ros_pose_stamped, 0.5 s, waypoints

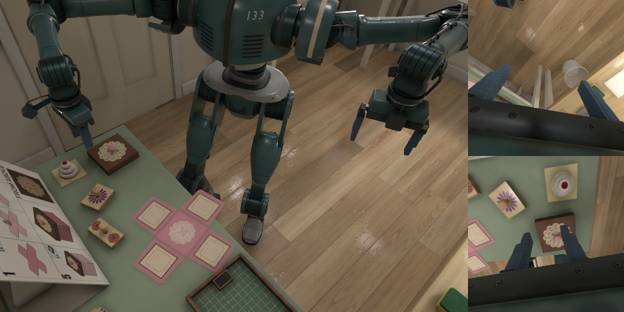R 450 -287 146, -1 0 -100, -39 -92 0, 45. L 296 428 263, 0 0 -100, 0 100 0, 110. Base. Camera 952 274 839, -64 -19 -75, -33 94 5
right_pose: {position: {x: 0.4497, y: -0.2875, z: 0.1463}, orientation: {x: 0.980, y: -0.201, z: -0.005, w: 0.000}}
right_gripper: {position: 0.0454}
left_pose: {position: {x: 0.2961, y: 0.4276, z: 0.2630}, orientation: {x: 0.000, y: 1.000, z: 0.000, w: 0.001}}
left_gripper: {position: 0.1100}
base: {forward: 0.0000, left: 0.0000, turn_left: 0.000}

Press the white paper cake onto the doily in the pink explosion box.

right_pose: {position: {x: 0.4724, y: -0.3580, z: 0.0860}, orientation: {x: 0.969, y: -0.245, z: -0.003, w: 0.002}}
left_pose: {position: {x: 0.2962, y: 0.4278, z: 0.2629}, orientation: {x: 0.000, y: 1.000, z: 0.000, w: 0.000}}
base: {forward: -0.0002, left: -0.0001, turn_left: 0.000}
